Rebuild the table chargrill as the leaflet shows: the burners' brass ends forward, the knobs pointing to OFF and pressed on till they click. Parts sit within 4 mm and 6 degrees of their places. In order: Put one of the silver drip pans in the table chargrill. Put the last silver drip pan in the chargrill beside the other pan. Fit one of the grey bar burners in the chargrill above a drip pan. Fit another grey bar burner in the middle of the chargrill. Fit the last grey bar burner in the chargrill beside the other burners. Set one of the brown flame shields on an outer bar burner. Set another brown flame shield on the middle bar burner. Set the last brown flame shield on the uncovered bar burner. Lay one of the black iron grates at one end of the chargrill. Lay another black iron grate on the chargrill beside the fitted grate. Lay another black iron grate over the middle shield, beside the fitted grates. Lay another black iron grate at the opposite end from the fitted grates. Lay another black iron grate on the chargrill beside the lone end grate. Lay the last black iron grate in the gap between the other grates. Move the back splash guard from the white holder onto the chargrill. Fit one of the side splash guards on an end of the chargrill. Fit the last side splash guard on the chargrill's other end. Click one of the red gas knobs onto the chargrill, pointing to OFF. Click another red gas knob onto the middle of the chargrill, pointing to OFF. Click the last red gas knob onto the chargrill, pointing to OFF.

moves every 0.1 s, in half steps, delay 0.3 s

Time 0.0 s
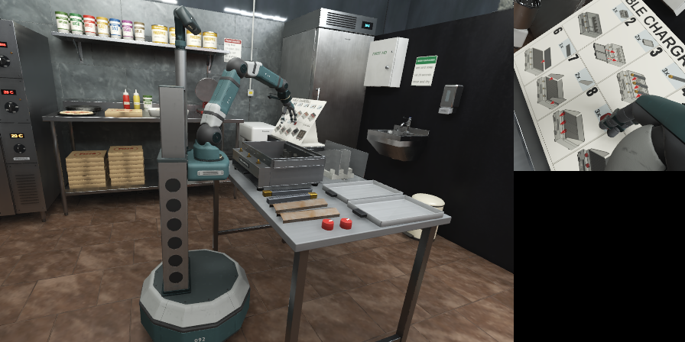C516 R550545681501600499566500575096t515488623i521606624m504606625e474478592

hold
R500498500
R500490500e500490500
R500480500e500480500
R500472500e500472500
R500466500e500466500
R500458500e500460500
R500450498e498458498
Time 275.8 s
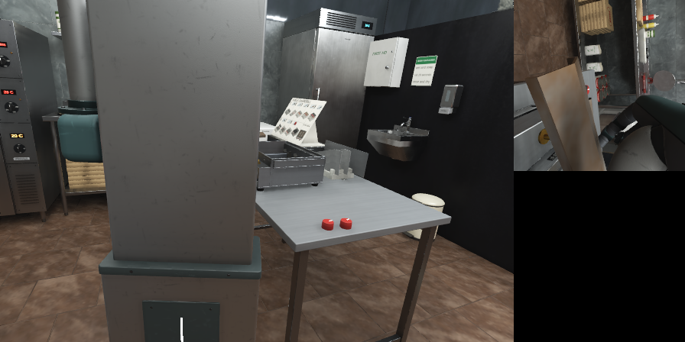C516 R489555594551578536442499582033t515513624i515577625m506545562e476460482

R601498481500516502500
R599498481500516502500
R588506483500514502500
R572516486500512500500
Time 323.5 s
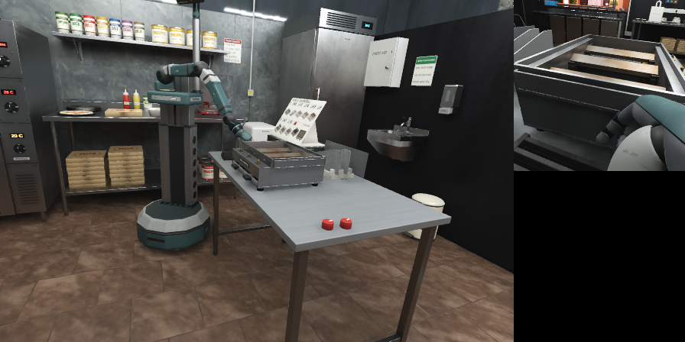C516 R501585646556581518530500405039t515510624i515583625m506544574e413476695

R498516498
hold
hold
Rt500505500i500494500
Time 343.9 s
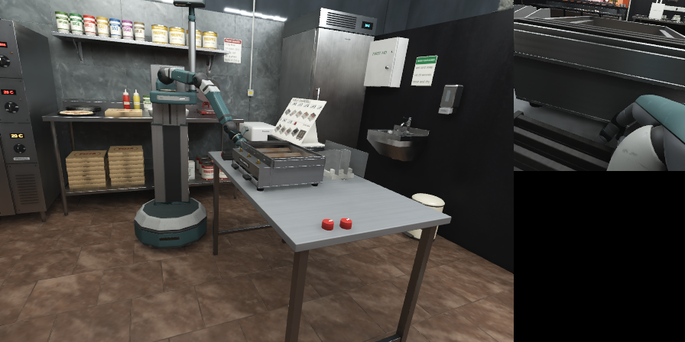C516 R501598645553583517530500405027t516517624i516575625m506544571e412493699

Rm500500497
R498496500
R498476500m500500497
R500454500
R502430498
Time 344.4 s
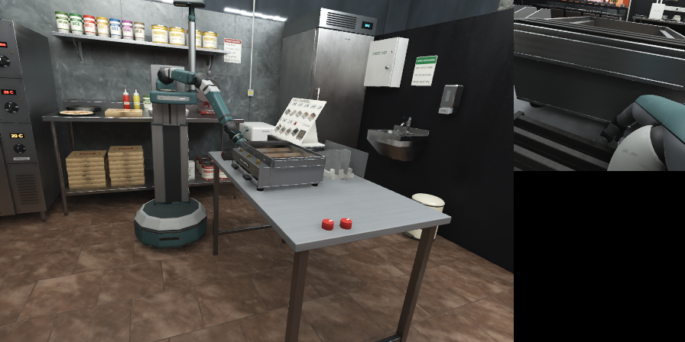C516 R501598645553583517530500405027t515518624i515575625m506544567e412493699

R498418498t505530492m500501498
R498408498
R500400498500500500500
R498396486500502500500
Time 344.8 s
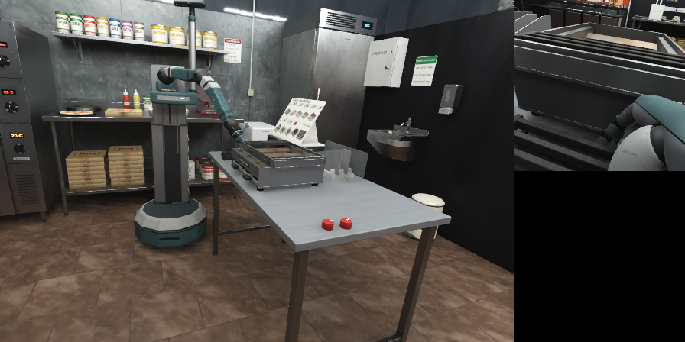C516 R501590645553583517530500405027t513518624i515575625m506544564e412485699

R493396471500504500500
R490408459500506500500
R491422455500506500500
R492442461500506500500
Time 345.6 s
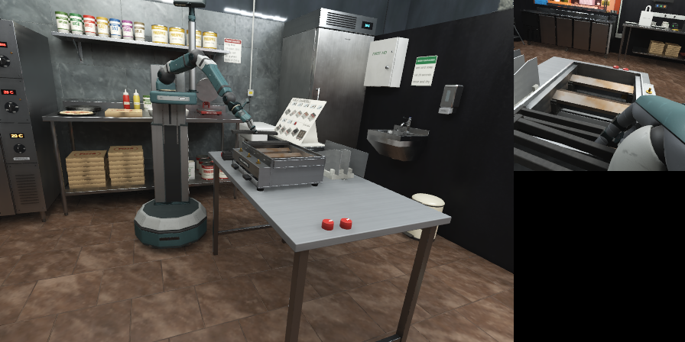C516 R499555635554583514525500403027t514518624i515575625m506545562e406459699

hold
hold
hold
R498494502
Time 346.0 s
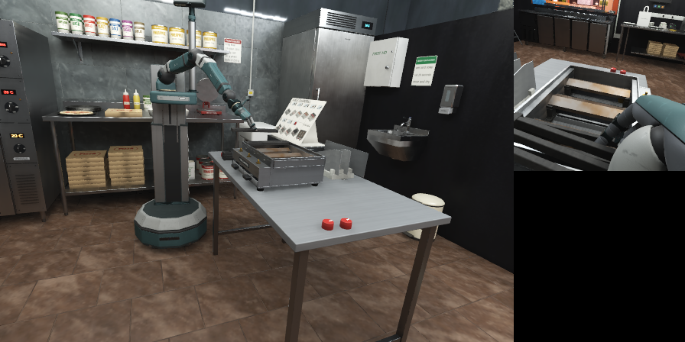C516 R499553633554583514525500403027t514518624i515575625m506545562e405458698

hold
hold
R498494502 B501500500
B508500500
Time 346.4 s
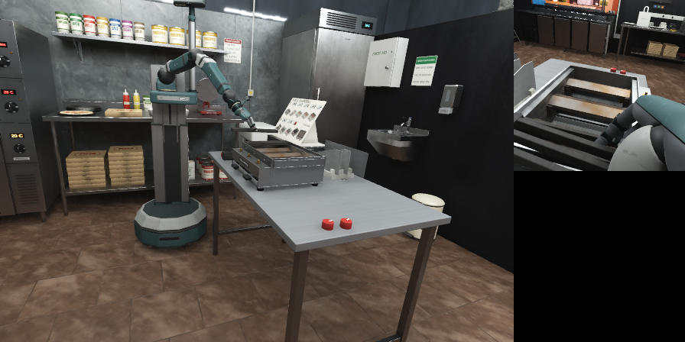C516 R499553633554583514525500403027t514518624i515575625m506545562e405458698

B521500499
B536500498
Rt506530492 B548500497
B556500497
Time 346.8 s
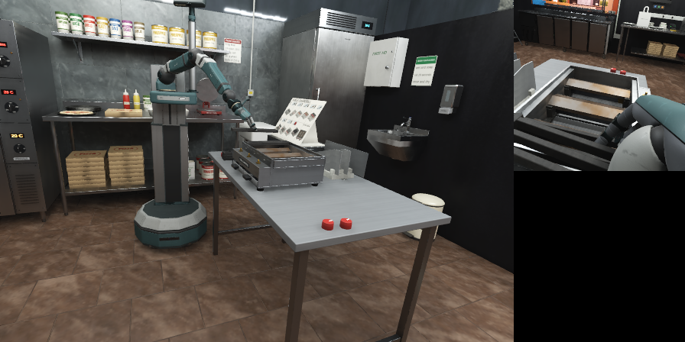C516 R499552632554583513525500403027t514518624i515575625m506545562e406458697

B559500497
B558500497
B553500496
B544500497
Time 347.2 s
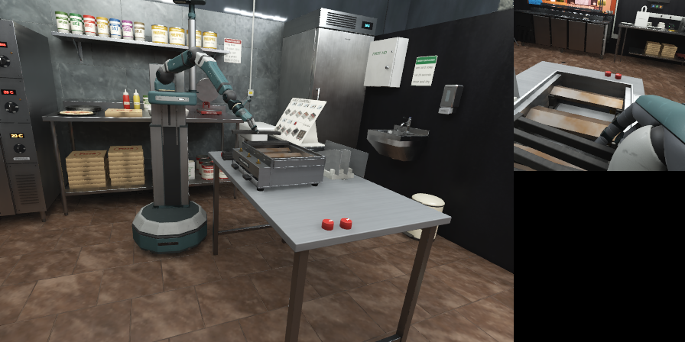C516 R501553612554583513524500403027t515517624i515575625m506545562e409458678

B531500498
B516500499
hold
hold
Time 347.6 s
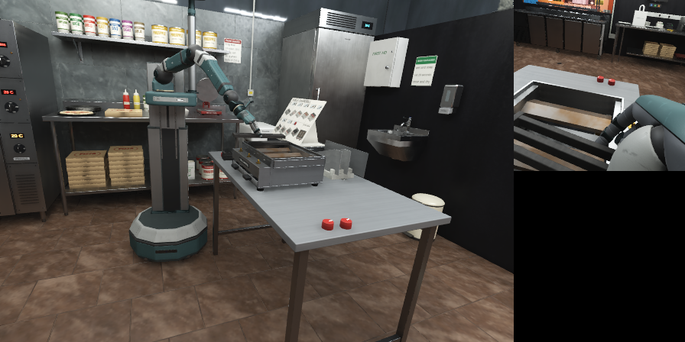C516 R505553587554583513523500403027t515517624i515575625m506545562e413458655

hold
hold
hold
hold
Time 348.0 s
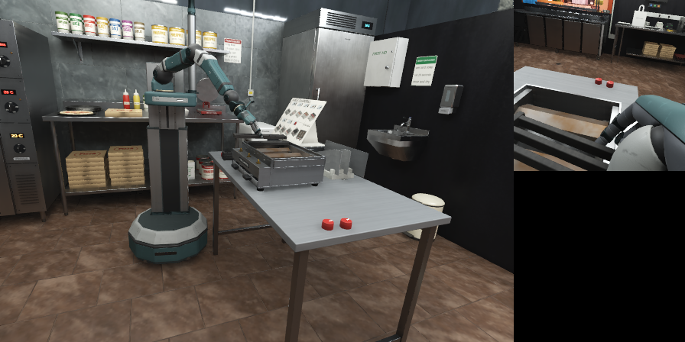C516 R505553584554583513523500403027t515517624i515575625m506545562e414458651

R500494504
R511496513500498500500
R523496529500494500500
R535496544500492498500
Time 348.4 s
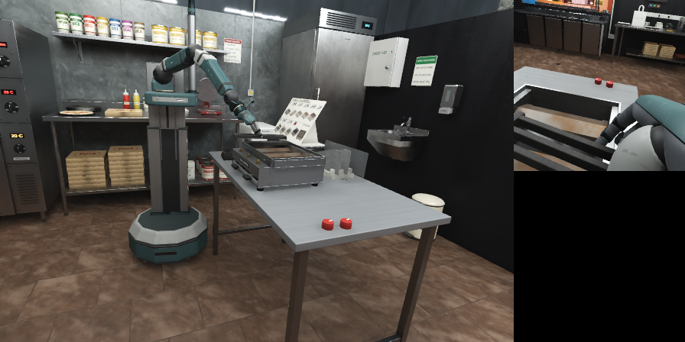C516 R505553584554583512523500403027t515517624i515575625m506545562e413458651

R546496555500490498500
R554496562500490498500
R555498566502490498500
R548510558502490498500
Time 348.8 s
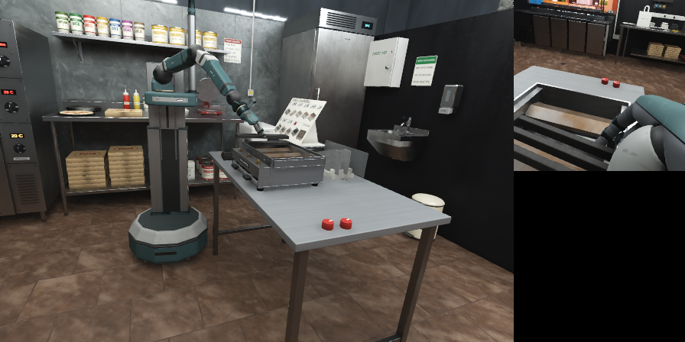C516 R510553589554583514526500403027t515517624i515575625m506545562e416459653

R537518544500492498500
R519524526
R507522511t503531492
R500512504
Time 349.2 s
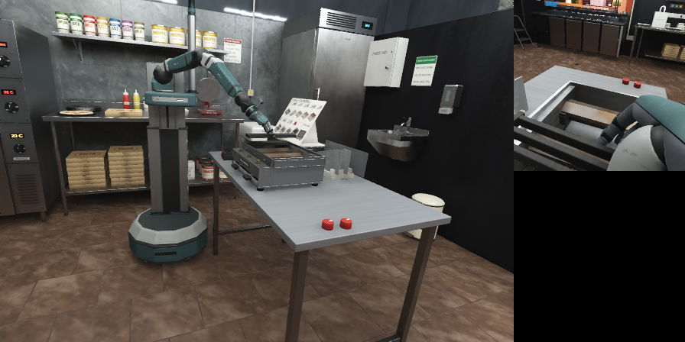C516 R521555602553582519533501406027t515517624i515575625m506545562e421462658

hold
hold
hold
R498506500498498500500
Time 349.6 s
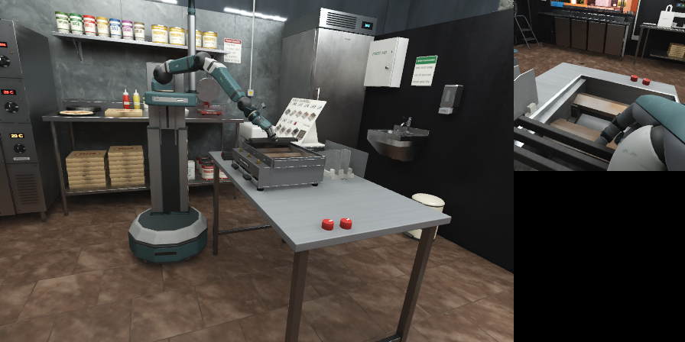C516 R524560605553582520535501406027t514517624i515575625m506545562e423467659

R498516498496498500500
R498522498498498500500
R500518500
R498516500
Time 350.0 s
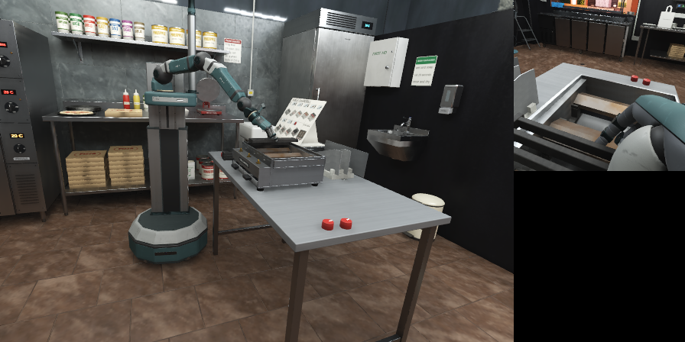C516 R524561606553582520535500406027t514518624i515575625m506545562e423468659

R498512500
R498504500
hold
hold
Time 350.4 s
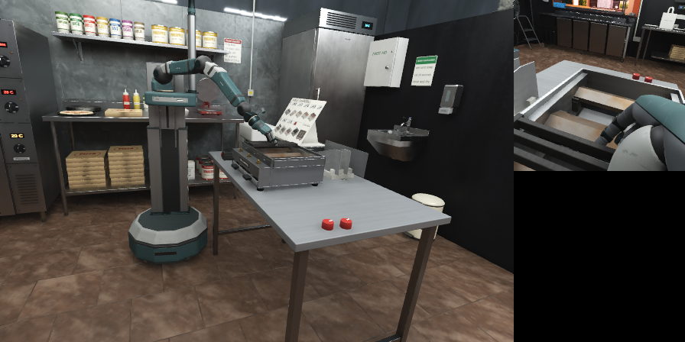C516 R524566605553583520536499407027t514517624i515575625m506545562e423472658

R498498502t502516497i502484497
Rt499500500i500499500
R498498500t500498500i500502500
Rt500498500
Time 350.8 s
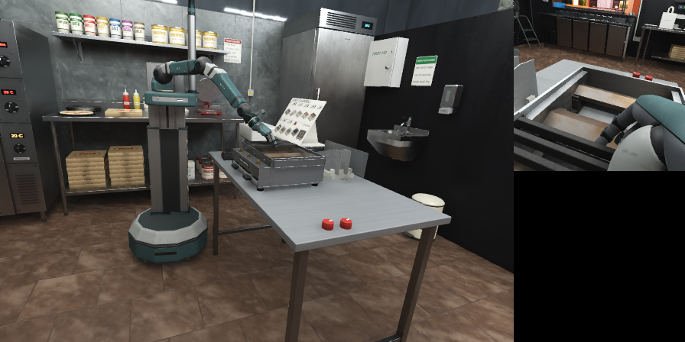C516 R524568605553582520536499407027t514518624i515575625m506545562e424473658

hold
hold
Rt502505500i501496500m500499512
Rt502509499i501492499m500499510
Rt501513498i501488498m500500504
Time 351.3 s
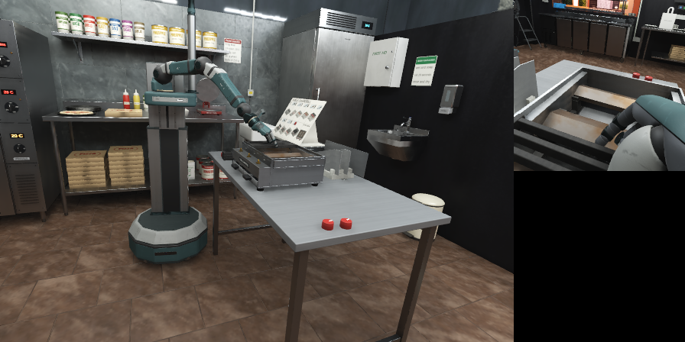C516 R524567605553582520536499407031t514515624i515578625m506545562e424473658

Rm500500497
Rt501509499i501491499
R500500500t501507499i501493499m500500497
Rt501505500i501495500m500500497
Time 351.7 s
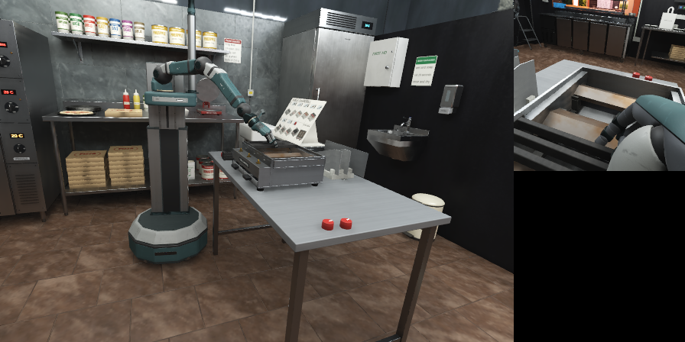C516 R524568605553582520536499407028t515517624i515576625m507544570e424473658

Rt500504500i500496500m500501498
hold
Rt500504500i500497500m500500501
Rt500502500i500498500m500499502
R502500498506502505500m500499503
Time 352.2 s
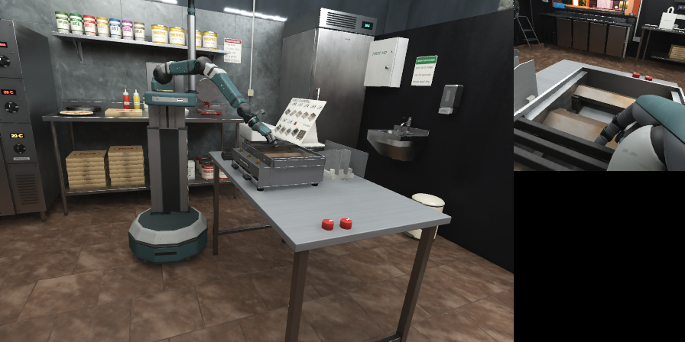C516 R524567605553582520536499407029t515516624i515577626m507544566e424473658

R502498498511504507500m500500503
R504494498515508510500t500502500i500499500m500500503
R504492496519510512500m500500503
R504492496519510512500
R502494498517510512500t501503500
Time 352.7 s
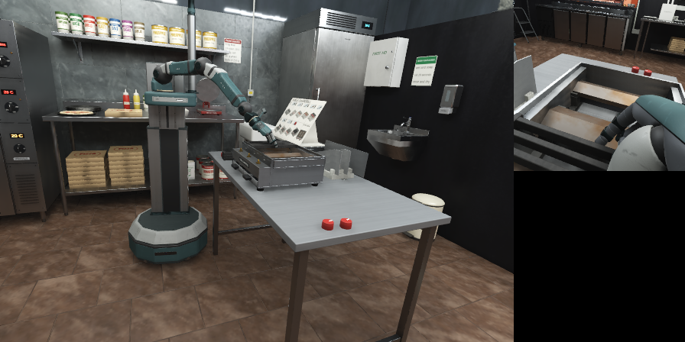C516 R525567605551583523534505406029t514516625i515577626m507544569e424474658

R502496500513508509500i500497499
R500498504509506507500
R495498508t501500500i501499500m500500503
R493498511
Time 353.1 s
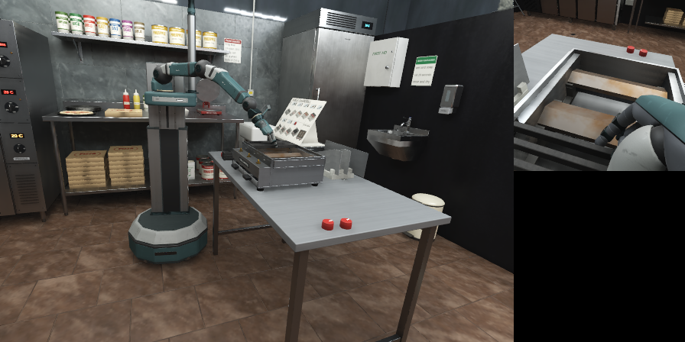C516 R525566605545584531526521406028t514517625i515577626m507543572e424478658

R492500515500498500500
R493500513i500496500
R495500510i500494500
Ri499494499
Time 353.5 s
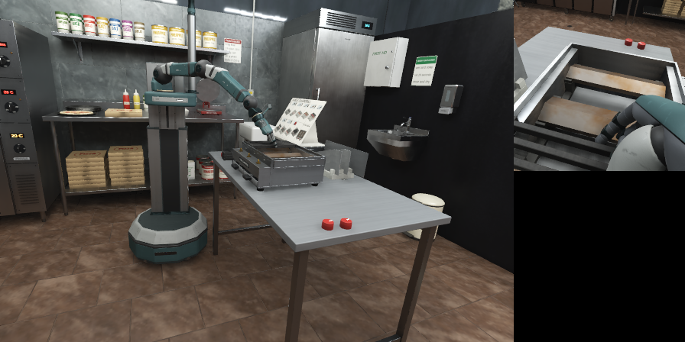C516 R525566607544584532524524406029t515518625i516580626m507543574e424477658

Ri499493499
Ri500493499
hold
R500498500
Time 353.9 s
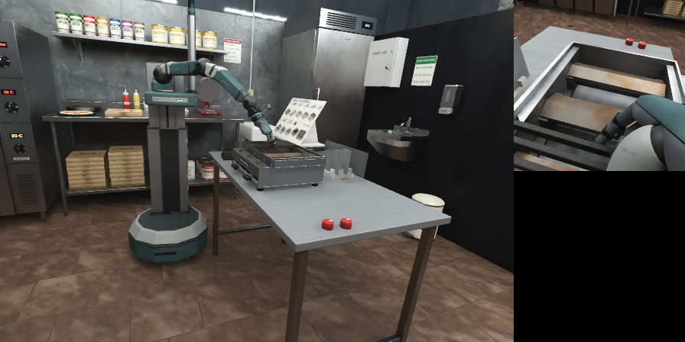C516 R524566608544584533524524406028t515518625i515578626m507543574e424475659

R500486496i500494500
R501472494
R501454494
R500440498t500495500i500504500
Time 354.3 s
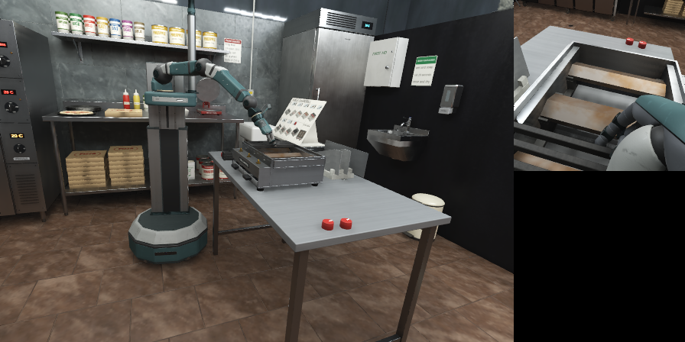C516 R524566608544584533524524406027t515518625i515577625m507543574e424475659

R500438500i500508500
R500444500t500497500i500506500
R500458500t500495500i500507500
R500470500
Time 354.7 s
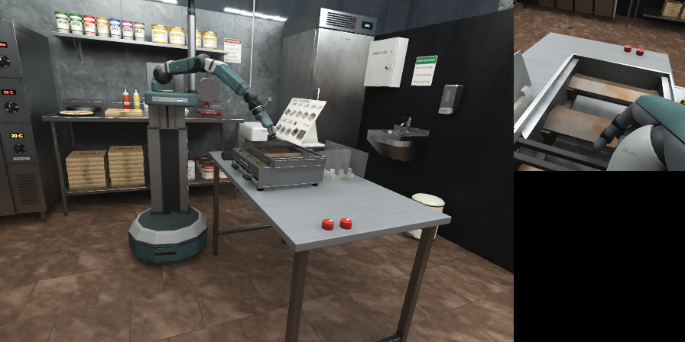C516 R524555607544584532524524406028t515516625i515575625m507543574e423470659

R500484500
hold
hold
hold
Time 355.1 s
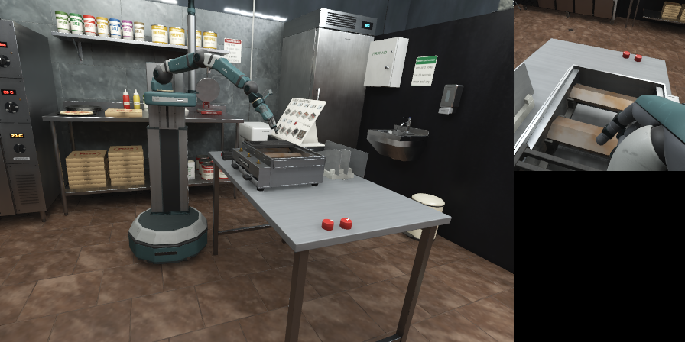C516 R524547607544584532524524406037t515510625i515583625m507543574e422463660

B496500505
B485500520
R500498504 B471499537
R501496510 B461498549
B461498548
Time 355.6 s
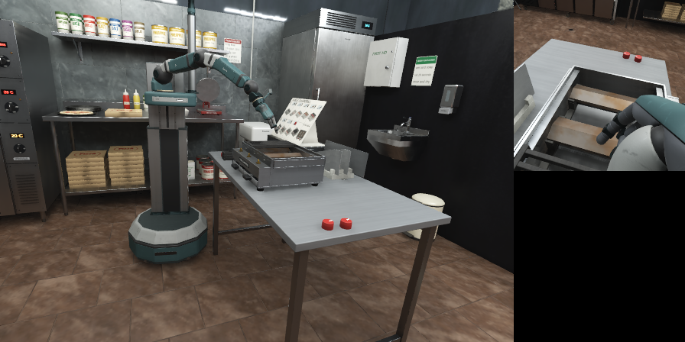C516 R525547608544584533525524406038t515510625i515583625m507543574e422463661

B470499536
B485500516
R499502490 B490500493
B481500472
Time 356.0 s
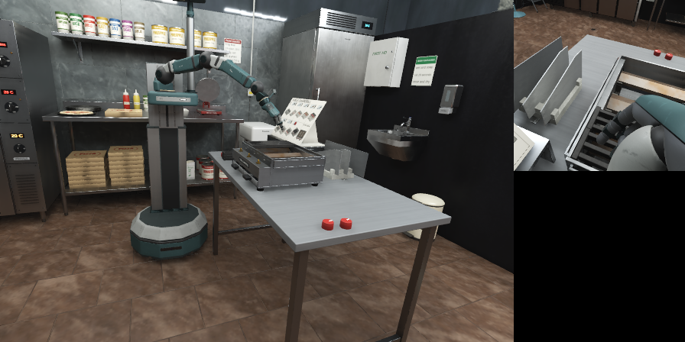C516 R534546647539584538537524410038t515510625i515583625m507543574e425463685

R498498502 B467501456
R495492508 B461502449
B464502452
B475501467
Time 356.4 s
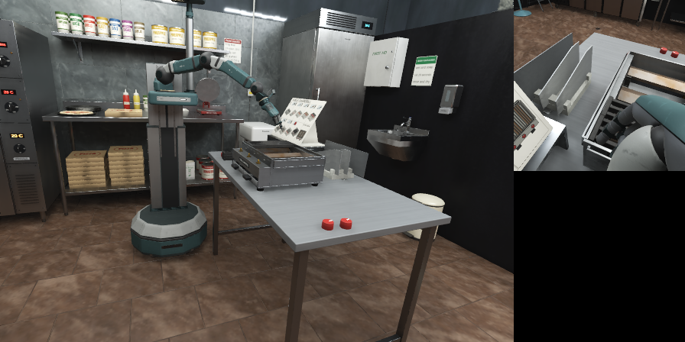C516 R531548650539584538536524410038t515510625i515583625m507543574e423463691

B489500487
R504502502
hold
hold
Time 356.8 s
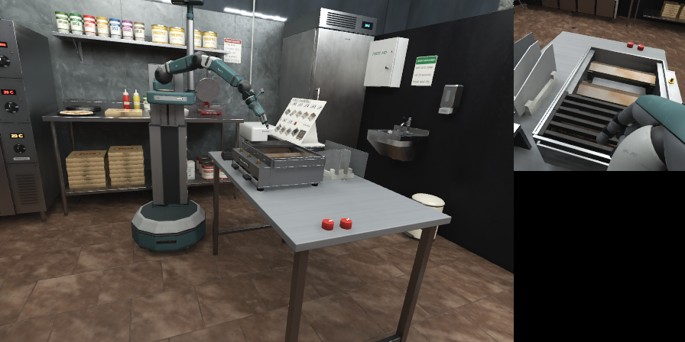C516 R513546641544584532523524406038t515510625i515583625m507543574e412463695

hold
R489518505498500498500
R479540510494498495500
R466560516493498493500
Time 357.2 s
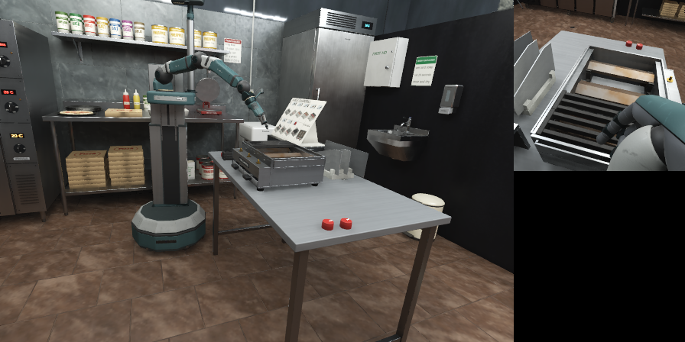C516 R513547642544584532523524406038t515510625i515583625m507543574e412463695

R457572522491498491500
R447576528491498489500
R436572533491498489500
R427564540489498491500
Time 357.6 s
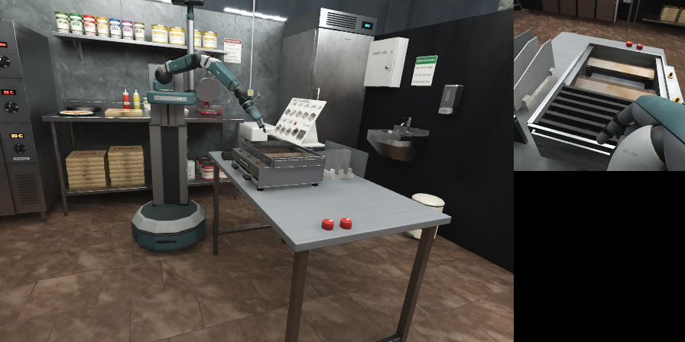C516 R509554644546583530525520405038t515510625i515583625m507543574e411461695

R425556544489496491500
R420546548489498491500
R425538544491498491500
R464534520493498493500
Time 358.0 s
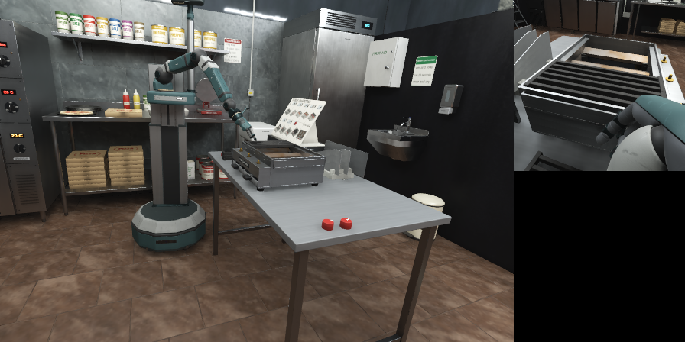C516 R496570650552582525528511405038t515510625i515583625m507543574e410459695

R513530491495498493500
R554522466
R574514450
R572514449500500500500
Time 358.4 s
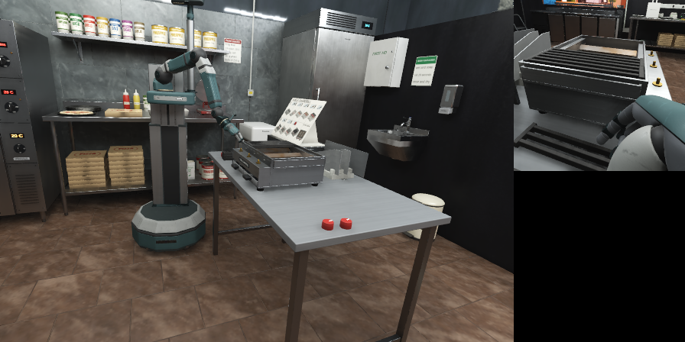C516 R483578658557580519530502405038t515510625i515583625m507543574e410459695

R561520458
R537526474
R513530487
R501518494
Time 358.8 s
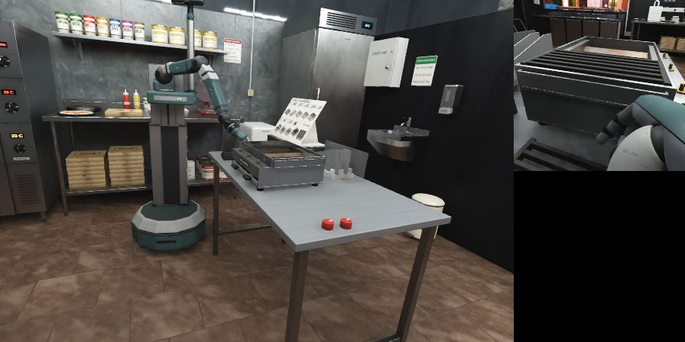C516 R496583649558579519530500405038t515510625i515583625m507543574e412471693

R498506498
hold
hold
R498518498
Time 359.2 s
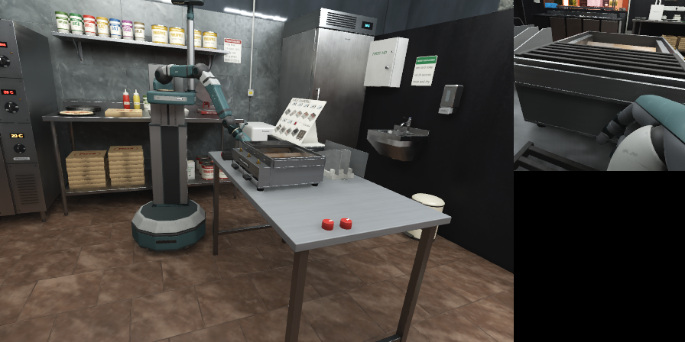C516 R501588646558579519530500405038t515510625i515583625m507543574e413480693

R496536500
R498548500
R498550500
R498544500
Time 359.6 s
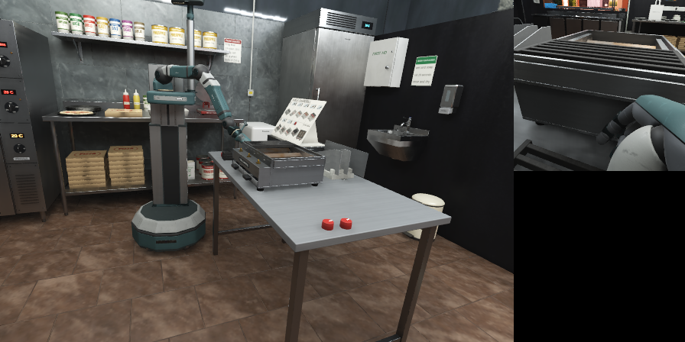C516 R501591646558579519530500405038t515510625i515583625m507543574e413481692

R498530500
R498516500
hold
hold
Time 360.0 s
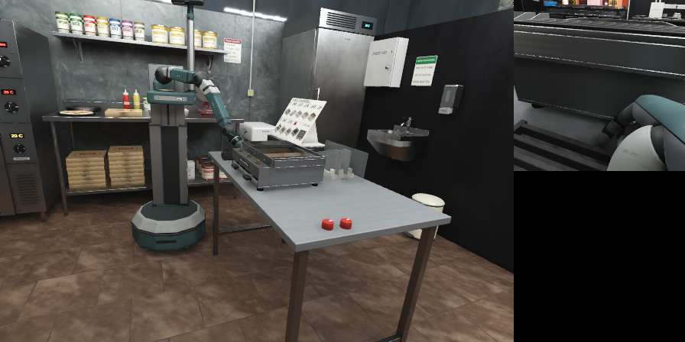C516 R501600646558579519530500405038t515510625i515583625m507543574e413491692

Rt500506500i500495500
hold
Ri500495500
Rt500504500i500495500
Ri500495500
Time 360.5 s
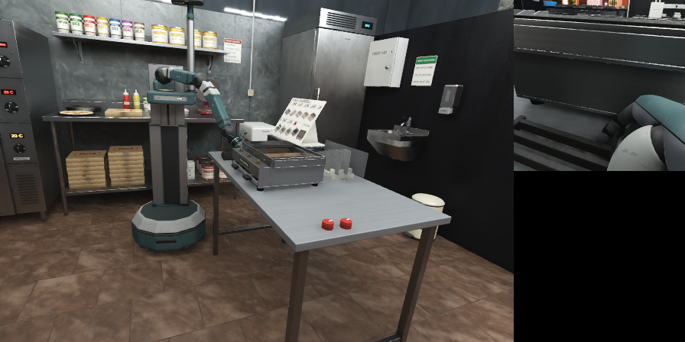C516 R501602646558579519530500405037t515511625i515582625m507543574e413493692

Rt499504500i501500500
Rt500504499i501495499
R500500500t501516497i502483497m500500497
Rt502526494i503472493
Rt502529492i503470491m500500497
Rt502530492i503469491m500500497
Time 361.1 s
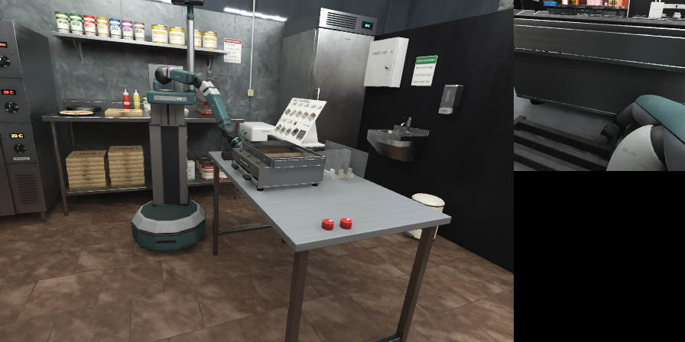C516 R501602646558579519530500405027t516517624i515577625m507543574e413493692

Rm500500497
Rm500500497
Rm500500497
hold
Rm500500497
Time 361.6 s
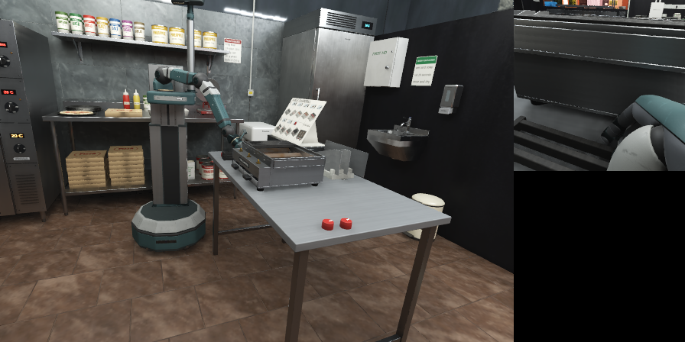C516 R501602646558579519530500405026t515518624i514576625m507544569e413493692

hold
R498496500m500500497
R498478500
R498454500
R494426501m500501499
R479410510
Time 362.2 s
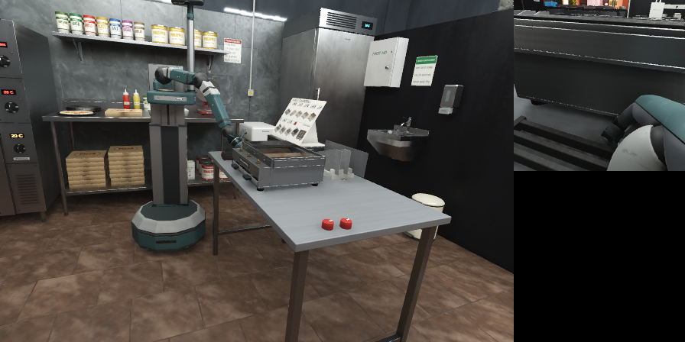C516 R501602646558579519530500405026t515518624i514576625m507544565e413493692

R461410524
R450416535
R454418531
R474416519
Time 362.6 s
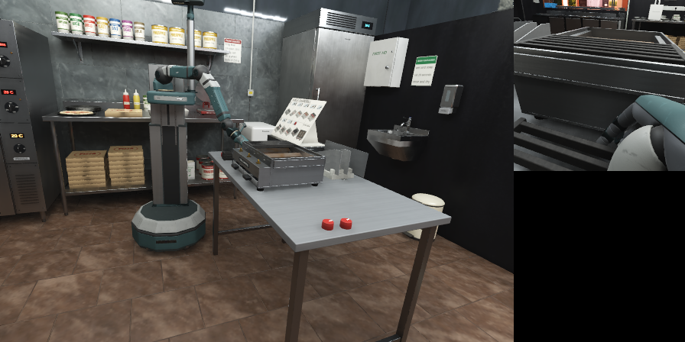C516 R499589647558579518530500405027t514518624i514575625m507544563e413479692

R517426492
R556440466
R576444452
R574444452
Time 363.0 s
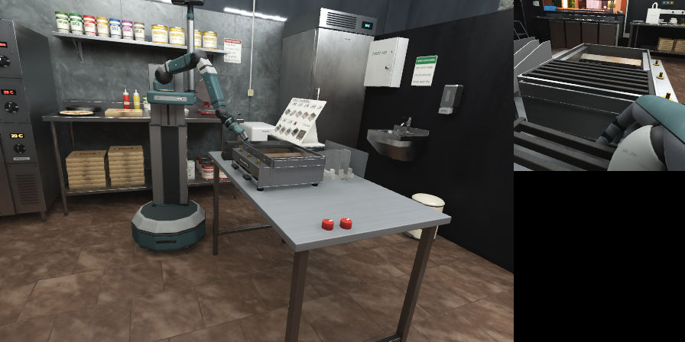C516 R490573652559579518530500405027t514518624i514575625m507545563e409458695

R561442458
R550446463
R537458472
R526468481t505530491
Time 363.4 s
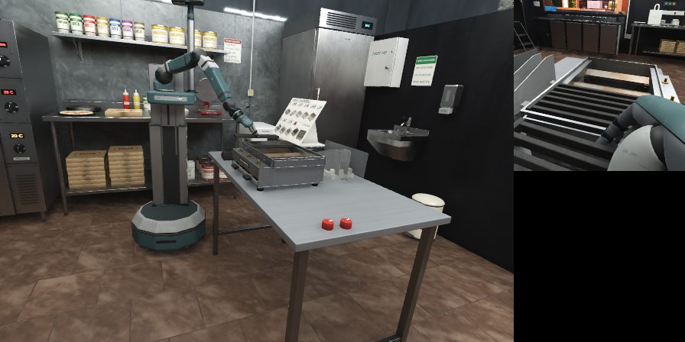C516 R504562644558579519530501405027t514518624i514575625m507545563e410459695

R511478489
hold
hold
hold
